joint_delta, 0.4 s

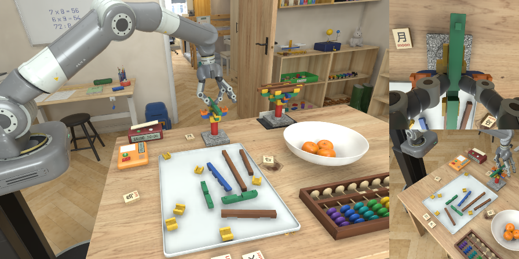R joints 3 52 28 62 -49 81 15, 767 122 191, 7 -3 -100, 96 -27 7, 10, tips 0 -17 175, 30 96 176, 0 16 177, -30 94 176. Torso joints 713. Base. Camera 276 -743 552, 37 81 -45, 89 -44 -7

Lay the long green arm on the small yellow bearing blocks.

R500501500507501489508490t500518492i500500500m500476488r500500500 B500500500
